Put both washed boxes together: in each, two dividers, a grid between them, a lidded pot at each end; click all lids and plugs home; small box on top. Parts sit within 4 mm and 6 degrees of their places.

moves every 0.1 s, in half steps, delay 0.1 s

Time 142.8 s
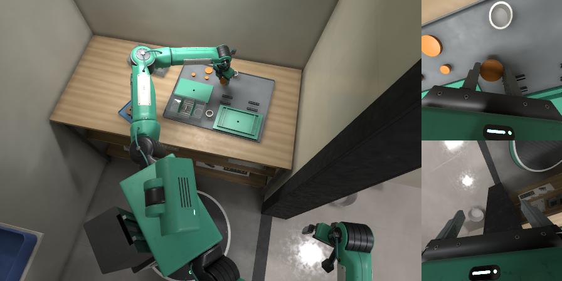C567 R594733260500600500411500545110e579694169 L519791466506600506569500427043e429715436

L536468549513530485500
L534474546511526486500
L528482538510522488500e513492500
L515490522505512493500e506492499
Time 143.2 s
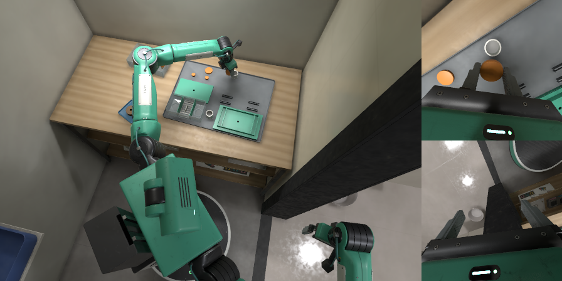C567 R594733260500600500411500545110e579694169 L528785477519597511550500414043e432714436

hold
hold
hold
L508520503
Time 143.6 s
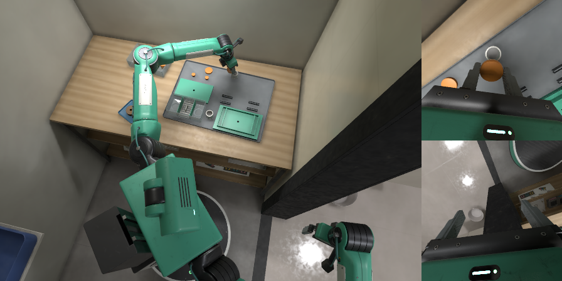C567 R594733260500600500411500545110e579694169 L528784478521597512549500413043e432714436

L517536507
L520542508
L515536508
L509526505
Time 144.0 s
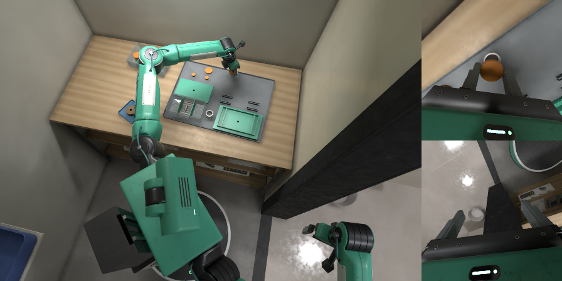C567 R594733260500600500411500545110e579694169 L532791479521597512549500413043e437716437

L505516502
L506508504
L509504505
L507502501499500503500
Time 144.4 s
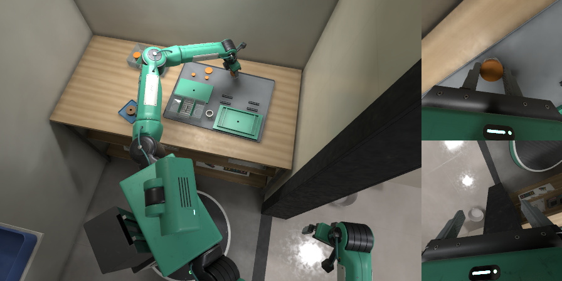C567 R594733260500600500411500545110e579694169 L534794481521597512549500413043e441717437

L503504501496500506500
L500504500493500512500
L500504500490500521500
L500504500487500524500
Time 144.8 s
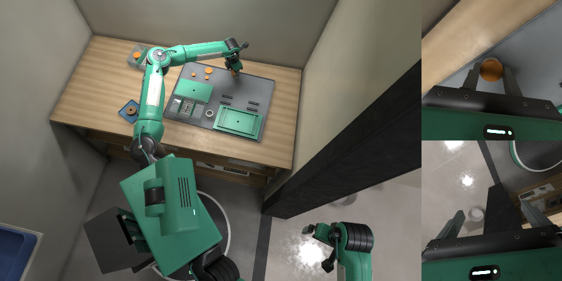C567 R594733260500600500411500545110e579694169 L535795481512599507549500413043e448717437

L499506498486500525500
L499512498490500516500
L499516498
L497518499
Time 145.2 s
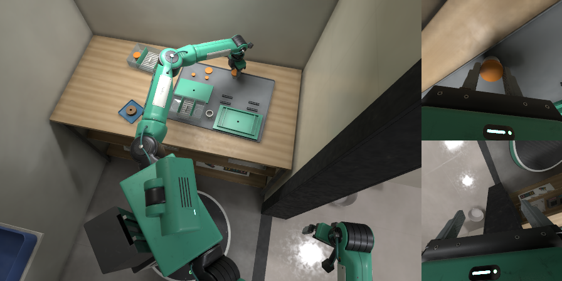C567 R594733260500600500411500545110e579694169 L535796481500600500549500413043e457718436

L497522499
hold
L497520499
L497504499
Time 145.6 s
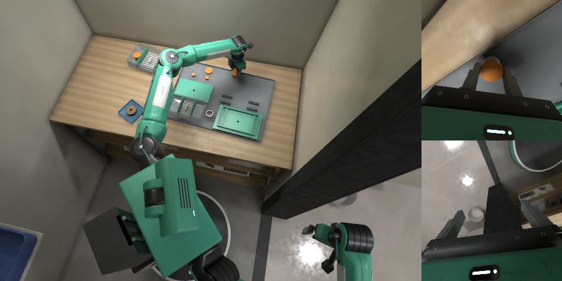C567 R594733259500600500411500545110e579694169 L535797481500600500549500413043e457719436

L497484499
L497460499
L497444499
L498460496e499476498
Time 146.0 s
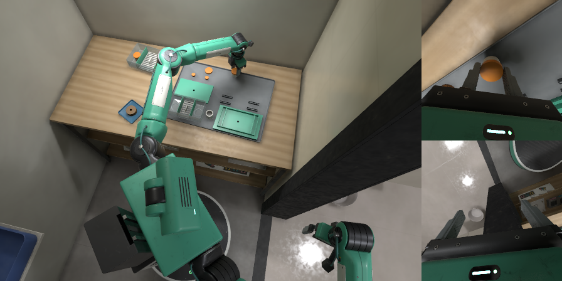C567 R594733260500600500411500545110e579694169 L535790481500600500549500413043e456716436

L499486498e504486498
hold
hold
hold
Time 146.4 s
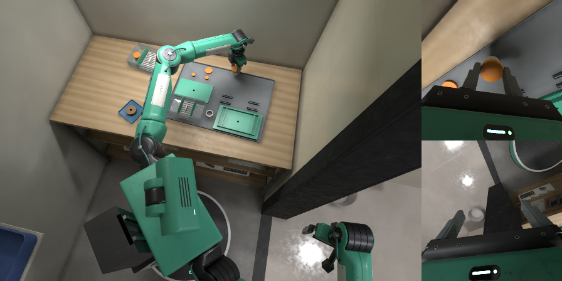C567 R594733260500600500411500545110e579694169 L535788481500600500549500413043e456714435

L479488486500506500500
L457478472500512500500
L433474460500518500500
L421476452500522500500
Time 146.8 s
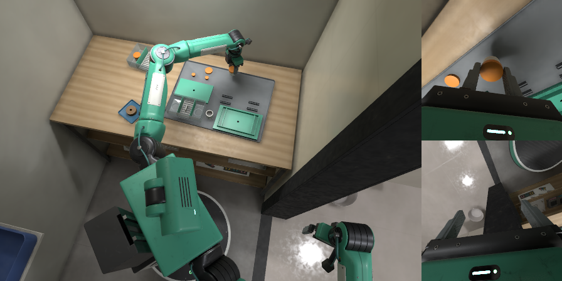C567 R594733260500600500411500545110e579694169 L527784476500600501542500409043e444712436

L416480448500522500500
L414482444498522501500
L412484443498524501500
L413486445498524501500
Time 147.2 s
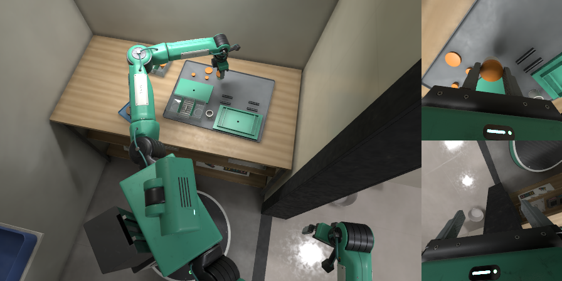C567 R594733260500600500411500545110e579694169 L511780466500600501528501404043e426713435

L411488446498524501500
L410488444498524501500
L413490445498524501500
L412490443499524503500
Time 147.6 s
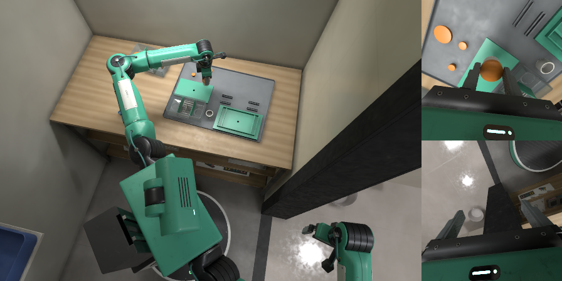C567 R594733260500600500411500545110e579694169 L490777453501600501508501400043e400722428

L412496443499524503500
L411502446498524501500e419552449
L411506446498524501500e423560444
L413508445498524501500e427564438
